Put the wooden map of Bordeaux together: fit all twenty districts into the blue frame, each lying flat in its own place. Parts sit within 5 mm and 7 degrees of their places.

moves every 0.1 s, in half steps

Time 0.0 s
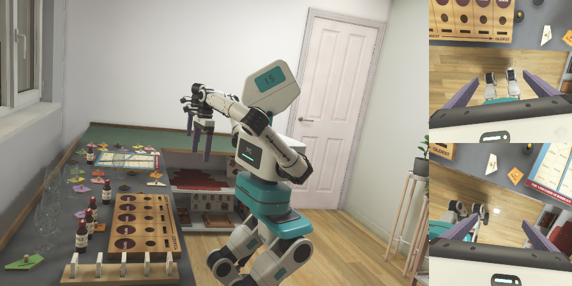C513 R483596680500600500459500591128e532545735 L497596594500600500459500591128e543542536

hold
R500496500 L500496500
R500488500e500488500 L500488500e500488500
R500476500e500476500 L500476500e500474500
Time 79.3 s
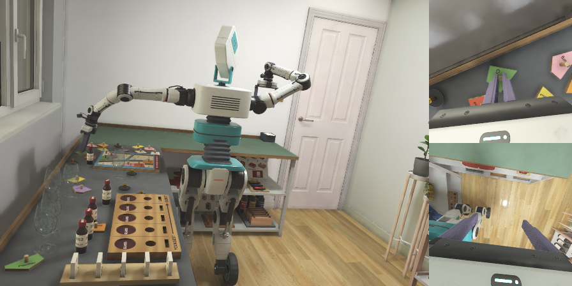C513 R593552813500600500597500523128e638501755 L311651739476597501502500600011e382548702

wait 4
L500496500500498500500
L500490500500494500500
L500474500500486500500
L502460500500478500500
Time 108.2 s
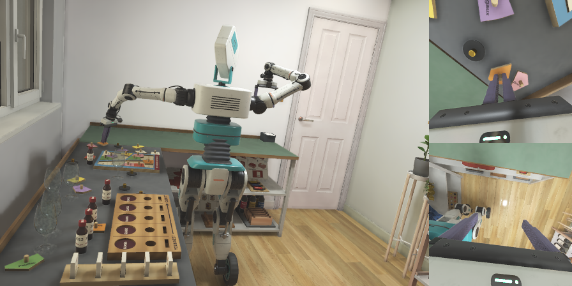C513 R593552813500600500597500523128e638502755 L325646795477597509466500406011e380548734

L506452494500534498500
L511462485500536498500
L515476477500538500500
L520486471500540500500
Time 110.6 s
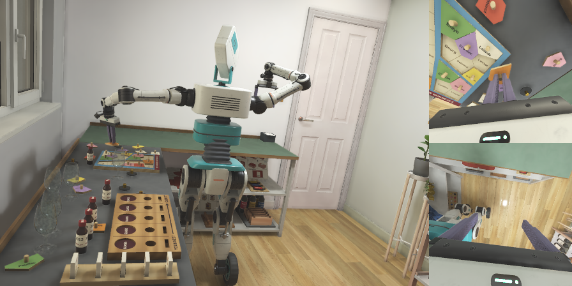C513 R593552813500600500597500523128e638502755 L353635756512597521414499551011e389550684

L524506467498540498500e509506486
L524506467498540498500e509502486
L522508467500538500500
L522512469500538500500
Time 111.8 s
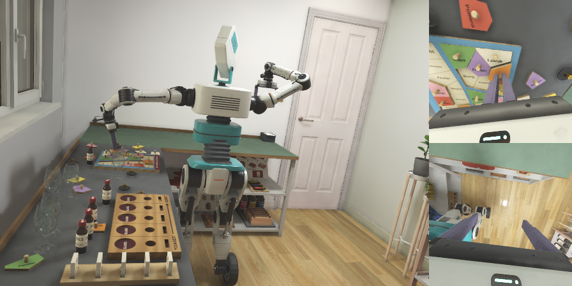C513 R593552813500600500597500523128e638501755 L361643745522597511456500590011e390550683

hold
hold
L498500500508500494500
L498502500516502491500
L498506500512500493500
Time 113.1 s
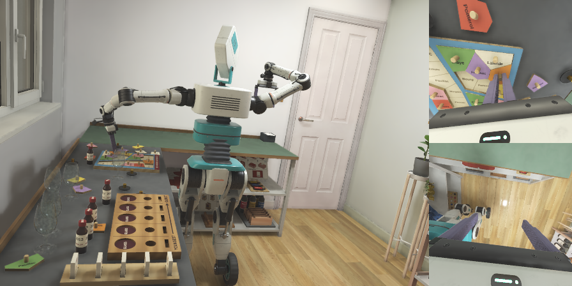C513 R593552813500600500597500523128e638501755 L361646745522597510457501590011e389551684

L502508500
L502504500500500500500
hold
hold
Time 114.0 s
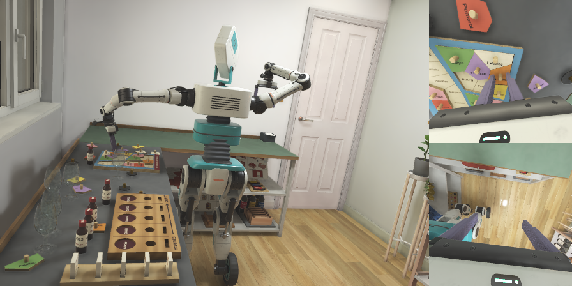C513 R593552813500600500597500523128e638501755 L361647745522597510457501590031e389551684

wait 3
L500496500500500502500
L498488500498498506500
L494474496495494510500
L487464489491490516500
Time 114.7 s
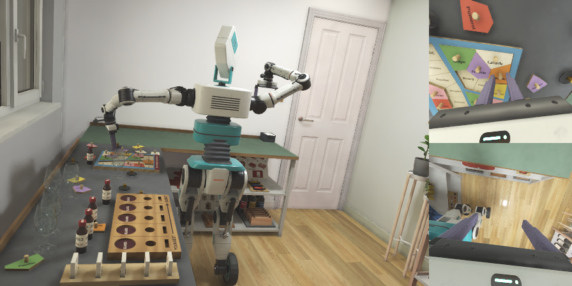C513 R593552813500600500597500523128e638501755 L360644744518598509455500589031e390550682

L465462472489488519500
L444468457489486521500e513496479
L429480444487484521500e509500486
L421492440485486521500e504500494
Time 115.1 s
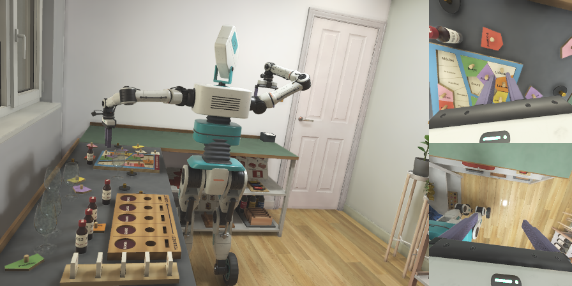C513 R593552813500600500597500523128e638502755 L349638736502600501445500584031e393549678

L417504438485486523500
L421514440485486521500
L438522451485488519500
L458526466487490517500
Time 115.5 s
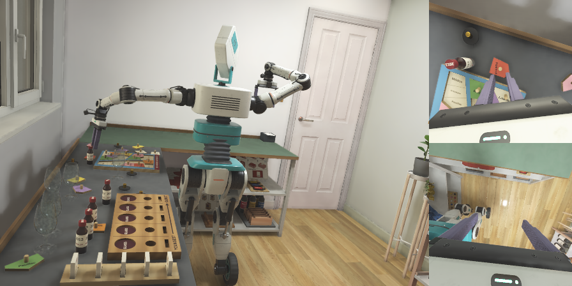C513 R593552813500600500597500523128e638501755 L333640723487599489437501578031e391548680

L477520483491492514500
L492512494496496508500
hold
L500502500
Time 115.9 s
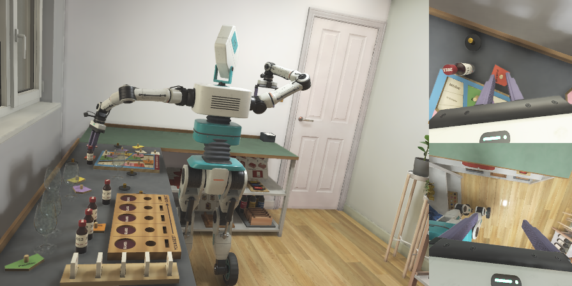C513 R593552813500600500597500523128e638501755 L330643721482597485434500575031e390547681

hold
hold
hold
L500510500
L500520502498500500500
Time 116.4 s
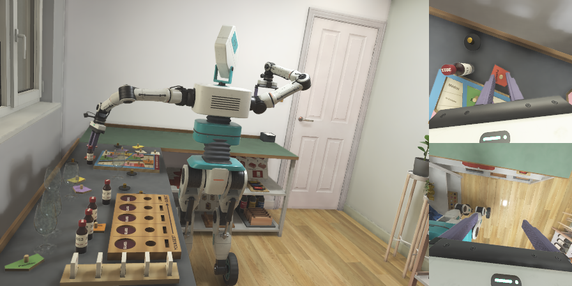C513 R593552813500600500597500523128e638501755 L330645720482597484434500575031e390547682

L500528502e493508514
L500528500
L500522500
L500516500
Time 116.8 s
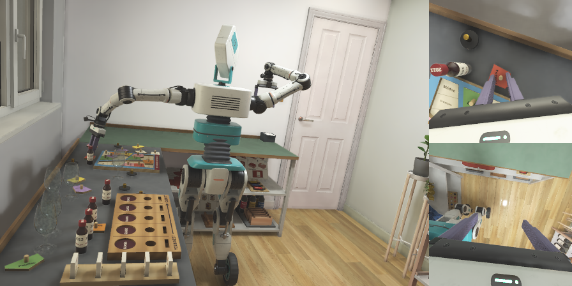C513 R593552813500600500597500523128e638501755 L330650721482597484434500575031e389548684

hold
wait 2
L500500500500500500469
hold
hold
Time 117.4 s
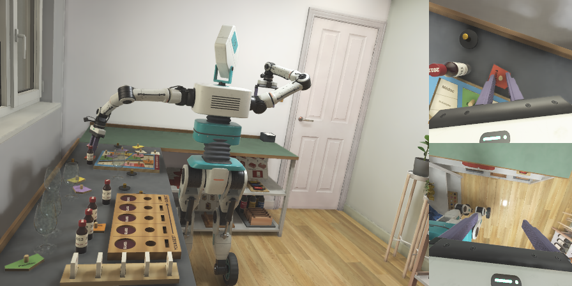C513 R593552813500600500597500523128e638501755 L330651721482597484434500575031e388548685

hold
hold
hold
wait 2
L500496500500496500500
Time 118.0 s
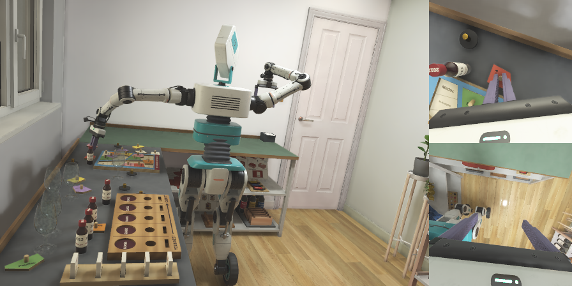C513 R593552813500600500597500523128e638501755 L330651721482597484434500575011e388548685

L500488500500492500500
L500472500500486500500
L502458500500476500500
L508452500500468500500
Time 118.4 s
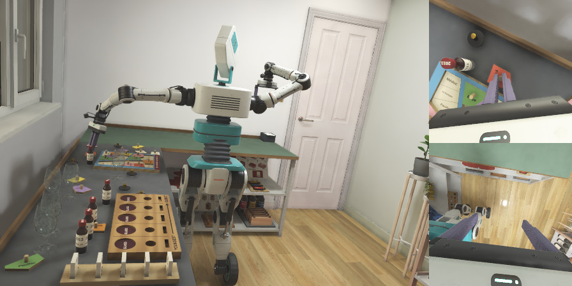C513 R593552813500600500597500523128e638501755 L330644721484597482424500565011e389548684

L518452503500464500500
L536462510500462500500e507502488
L551474515500462500500e507504488
L561480517500462498500e504502492
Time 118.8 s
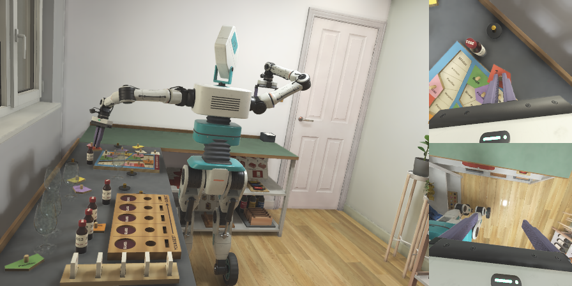C513 R593552813500600500597500523128e638502755 L339636723489597478409499541011e390548682

L567484519500460498500e502502496
L569490520500460500500e502500496
L569494520500462500500e502500496
L569500520500462498500e500506502
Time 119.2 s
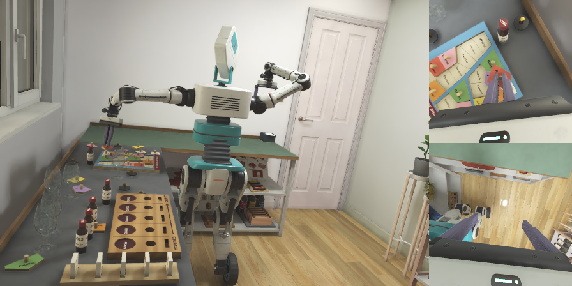C513 R593552813500600500597500523128e638502755 L354634728496597476401499513011e391548680

L567508519500460498500
L567512521500460498500
L567514519500460500500
L563518519502462500500
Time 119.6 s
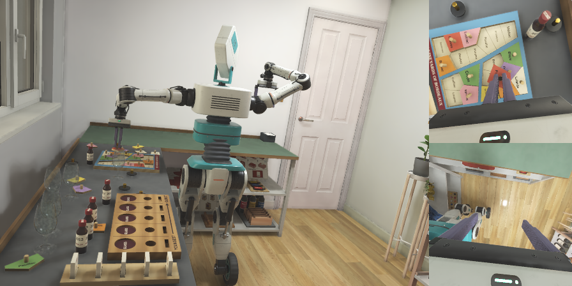C513 R593552813500600500597500523128e638501755 L369637732503597476402499483011e391548681

L553522517502462498500e498508506
L537528512500466498500
L520530507500472500500
L508522500500480500500
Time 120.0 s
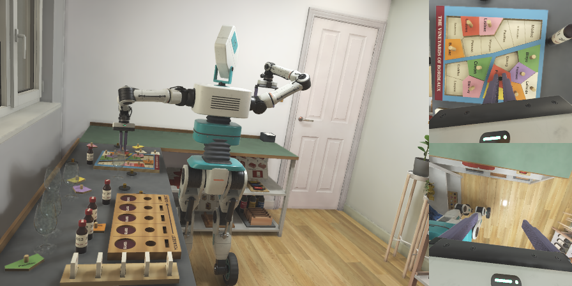C513 R593552813500600500597500523128e638501755 L376642734510597477408500460011e390549683

L502512500502490500500
hold
L500502500
L500500500500500500500
hold
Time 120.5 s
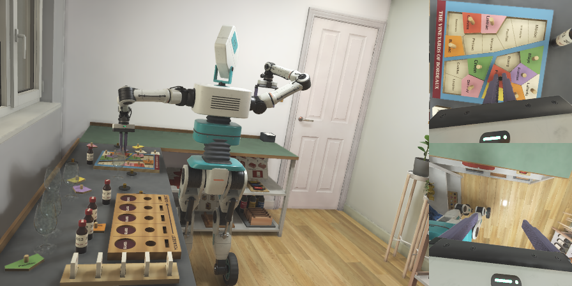C513 R593552813500600500597500523128e638501755 L376644734510597478409500458011e390549683

hold
L502500500490498492500
L502500500485498483500
L502508502489500487500
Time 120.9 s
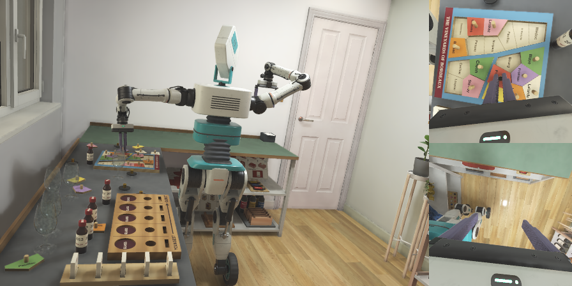C513 R593552813500600500597500523128e638501755 L376644734518594472410504457011e387548688

L500514500496500496500
L496510502
L494502506
L496502504504500504500
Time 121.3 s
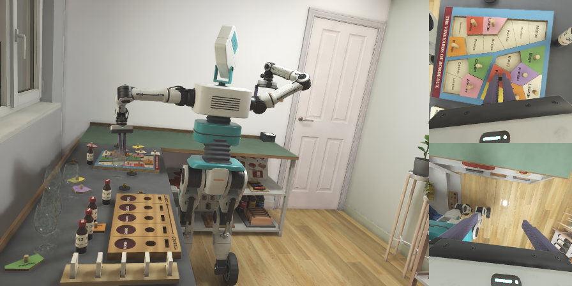C513 R593552813500600500597500523128e638501755 L375645735518594471410504457011e386548691

L500504500508500508500
L502506500509500510500
L502506500507500510500
L502506500506500506500
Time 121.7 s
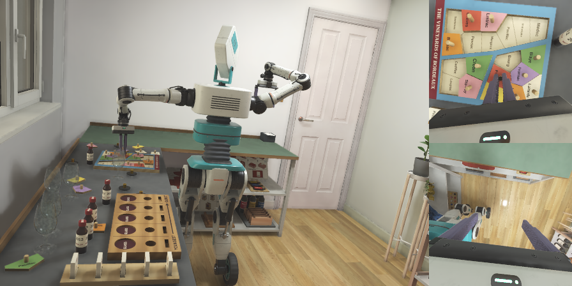C513 R593552813500600500597500523128e638501755 L376647735511597477410500457011e388548686

L502506500
hold
L500502500
hold
hold
L500502500500500500520
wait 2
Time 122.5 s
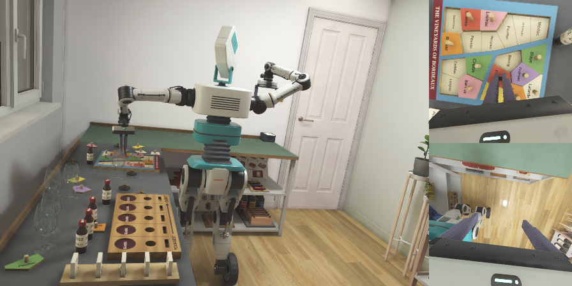C513 R593552813500600500597500523128e638501755 L376647735511597478410500457011e388548685

hold
hold
hold
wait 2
L500494500500496500500
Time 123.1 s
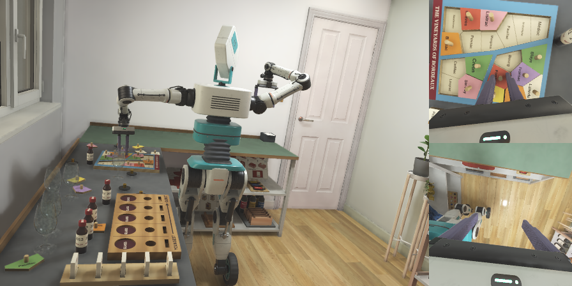C513 R593552813500600500597500523128e638501755 L376648735511597478410500457031e388548685

L500486500504494502500e511508481
L496472504508486504500
L488462509512478507500
L469466524516472509500
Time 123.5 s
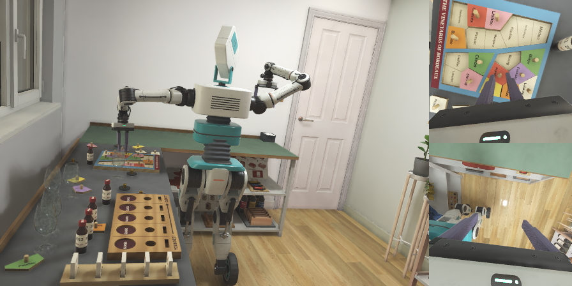C513 R593552813500600500597500523128e638502755 L374641736509599486416500445031e391549680

L446474541517470511500
L429482552515468513500e491510516
L421486558515468515500
L417488560515468517500
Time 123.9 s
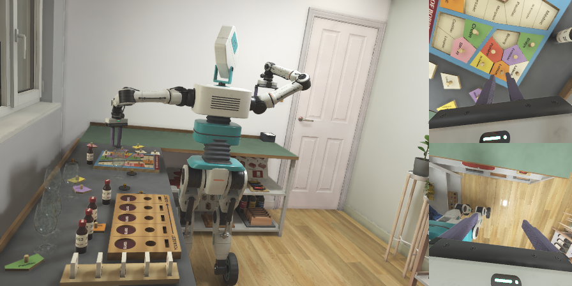C513 R593552813500600500597500523128e638502755 L358637748501600499432500427031e390551682

L417488560513468517500
L417490562513468519500
L417494560513468519500
L417502558511468521500
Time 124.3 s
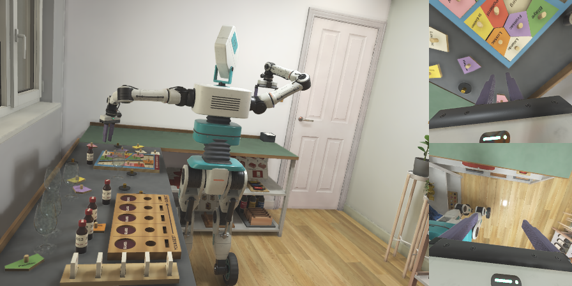C513 R593552813500600500597500523128e638502755 L340635761487599507452500412031e385549692

L417508558509468520500
L417512560509468520500
L417512560507468522500
L417512558505468522500
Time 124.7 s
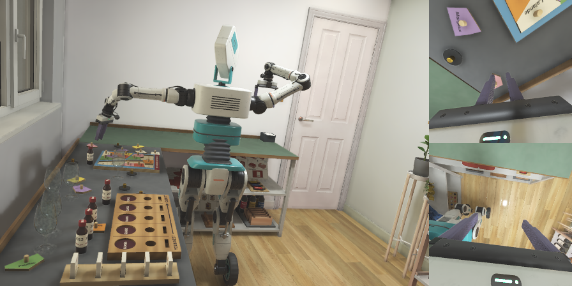C513 R593552813500600500597500523128e638502755 L321638774471595507475500403031e380547708

L419514556505468522500
L434518547503470522500
L452522534503474518500
L473518517501482512500
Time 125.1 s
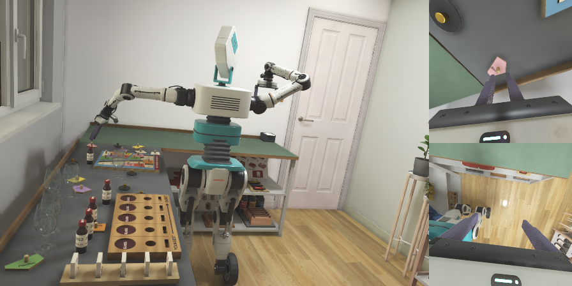C513 R593552813500600500597500523128e638502755 L309641783457590502496500400031e379548727

L490512505500492508500
L498506500500498504500
hold
hold
hold
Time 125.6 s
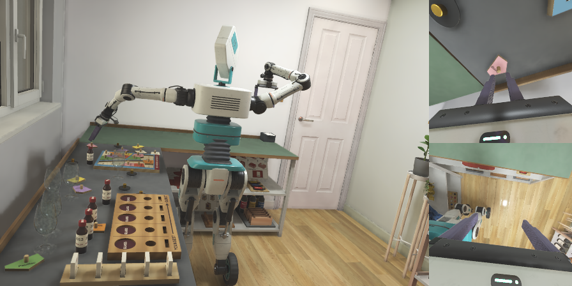C513 R593552813500600500597500523128e638502755 L308643783455589501498500400031e380549729

L502510502
L502522504
L500528504
L500528502
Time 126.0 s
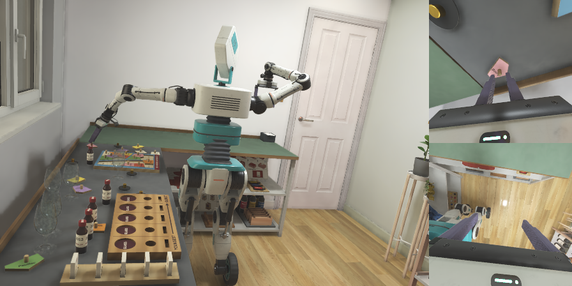C513 R593552813500600500597500523128e638502755 L308646784455589501498500400031e380550732

L502524502
L500516500
hold
L500502500
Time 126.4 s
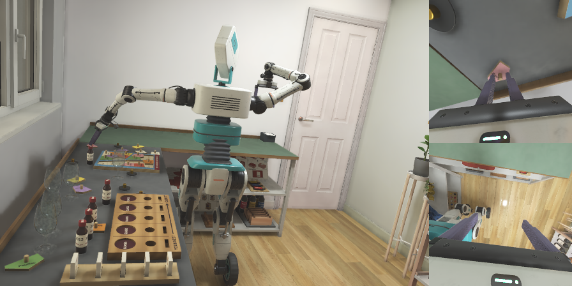C513 R593552813500600500597500523128e638502755 L308650784455589501498500400031e381552734

hold
L500500500500498500469
hold
hold
hold
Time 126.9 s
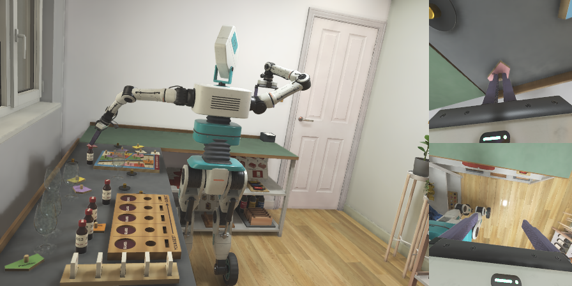C513 R593552813500600500597500523128e638502755 L308650784455589500499500400011e381552734

hold
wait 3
L500494500500504500500
L500486500500510500500
L500466500500518500500
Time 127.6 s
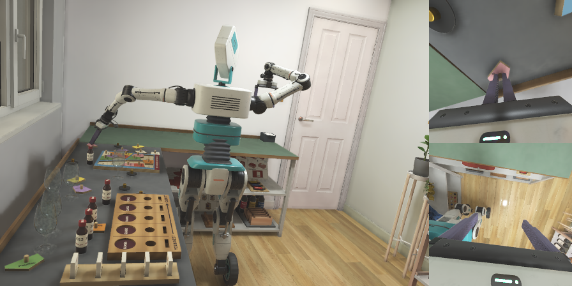C513 R593552813500600500597500523128e638502755 L308648784455589503494500400011e380551732

L504450500500528500500
L514448495500534500500
L527456485500536500500
L547468474500538500500
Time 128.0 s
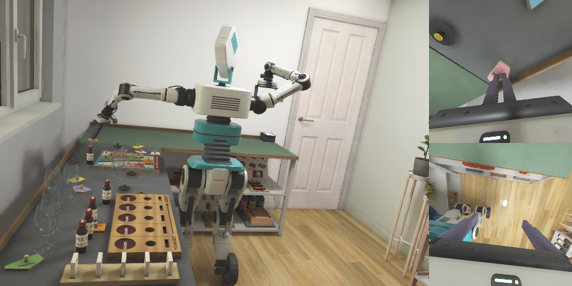C513 R593552813500600500597500523128e638502755 L312637782457589514468500405011e379547717

L568480467500538500500
L576486462500538498500
L578488460500540498500e531512399
L580490460500540498500
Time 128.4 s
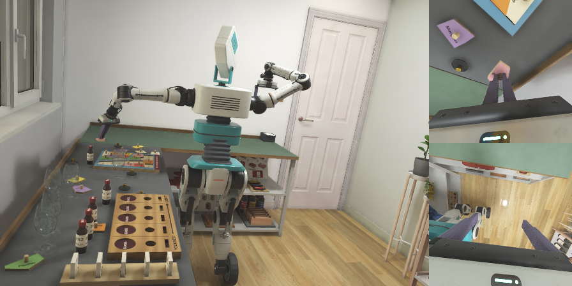C513 R593552813500600500597500523128e638501755 L329634773462589526442499419011e384548695

L580492460500538498500
L580492460500538498500
L580496460500540498500
L580498458500540498500e548500432
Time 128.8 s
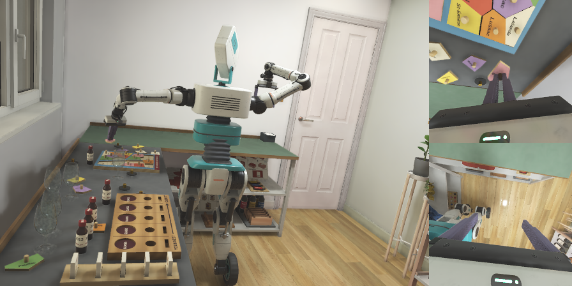C513 R593552813500600500597500523128e638501755 L347632765472589536420500439011e393549677

L580498458498538498500e549500436
L580496460498538498500
L578498460500538498500
L574500462500538500500
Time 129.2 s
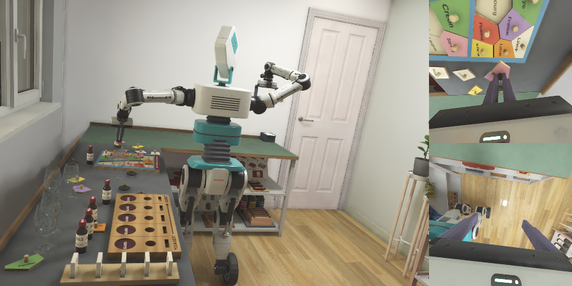C513 R593552813500600500597500523128e638502755 L364632756483589543407500464011e404548664

L568498465500534500500
L549498476500524498500
L527500487500514498500e519500485
L510502495
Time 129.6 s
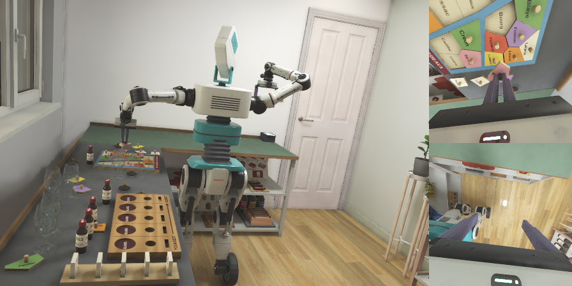C513 R593552813500600500597500523128e638502755 L373631752490589545402500479011e411546658

hold
hold
B498500500
B491500501
B477500502
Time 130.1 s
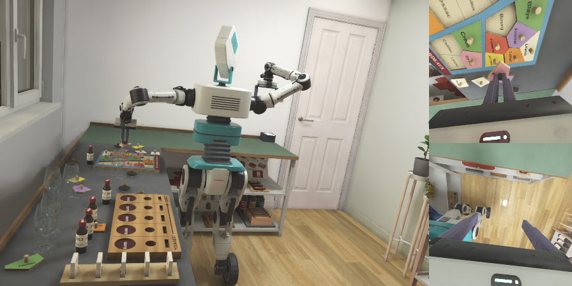C513 R593552812500600500597500523128e639502754 L373632750491589544402500479011e412546657

L500498496500500500500 B462500504
B451500505
B446500505
B447500505
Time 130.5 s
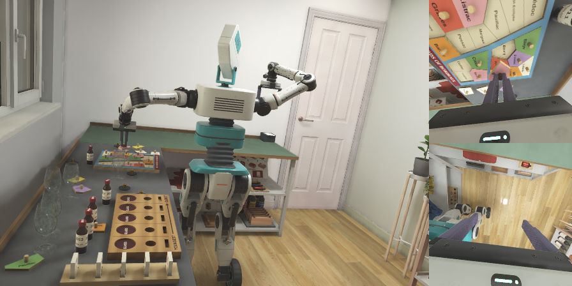C513 R597552793500600500597500524128e643501737 L378631729490589544402500478011e417546636

B453499505
B465499504
B480500502
hold
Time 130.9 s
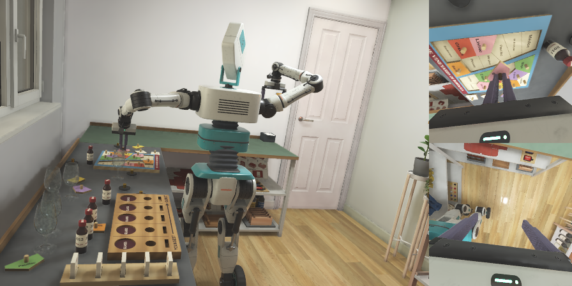C513 R600552778500600501597500526128e647502722 L382631711489589545403500477011e422546619

hold
hold
hold
hold
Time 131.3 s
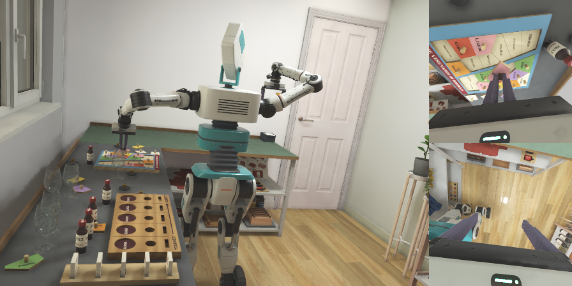C513 R600552779500600500597500526128e646502723 L381631712490589544403500477011e422546620

hold
hold
L498500502500502500500
L496502506500506500500
